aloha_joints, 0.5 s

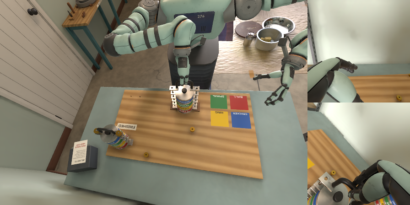R joints 101 43 -62 119 110 -125 137, 452 -17 250, 0 0 -100, 100 2 0, 6, tips 13 28 105, 18 46 106, 3 47 106. L joints 39 110 -35 128 87 -16 86, 480 266 245, 20 -74 -64, -97 -22 -4, 81, tips 13 16 100, 17 -94 102, 3 -95 102. Torso joints 208. Base. Camera 835 16 775, -44 -25 -86, -17 97 -19
[0.685, 1.927, -0.615, 2.235, 1.521, -0.278, 1.508, 1.00, 0.013, 0.016, 0.100, 0.017, -0.094, 0.102, 0.003, -0.095, 0.102, 1.758, 0.748, -1.088, 2.081, 1.915, -2.188, 2.383, 0.07, 0.013, 0.028, 0.105, 0.018, 0.046, 0.106, 0.003, 0.047, 0.106, 0.208, 0.000, 0.000, 0.000]

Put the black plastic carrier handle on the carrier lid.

[0.685, 1.927, -0.615, 2.236, 1.516, -0.277, 1.513, 1.00, 0.012, 0.017, 0.100, 0.018, -0.096, 0.101, 0.003, -0.095, 0.102, 1.751, 0.733, -1.100, 2.054, 1.924, -2.177, 2.385, 0.00, 0.013, 0.035, 0.103, 0.017, 0.042, 0.105, 0.003, 0.045, 0.104, 0.208, 0.000, 0.000, 0.000]
